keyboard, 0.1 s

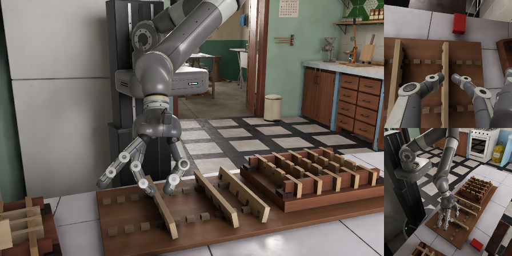R -75 331 734, 5 90 -44, -96 -8 -26, 15, tips 0 -21 175, 30 125 157, 0 18 178, -30 124 157. Base. Camera 415, 0 26 97, 100 0 0

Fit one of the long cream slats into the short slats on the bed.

> f6
